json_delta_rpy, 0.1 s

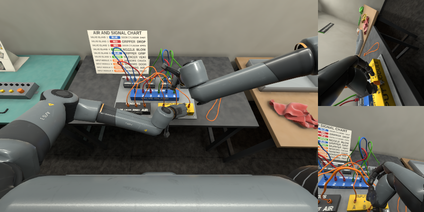R 531 -67 260, 8 35 -93, 91 -40 -7, 0, tips 17 35 108, 24 50 109, 6 45 64, -14 42 56. L 477 -101 95, 55 9 -83, -24 97 -5, 24, tips 17 -27 123, 25 -67 125, 6 -67 124, -14 -68 121. Base. Head 0 57. Camera 120 0 715, 54 0 -84, 0 -100 0

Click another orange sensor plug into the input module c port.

{"left": {"position": {"x": 3.1, "y": 0.4, "z": -4.9}, "rotation": {"roll": 1.1, "pitch": -0.2, "yaw": -0.2}}}
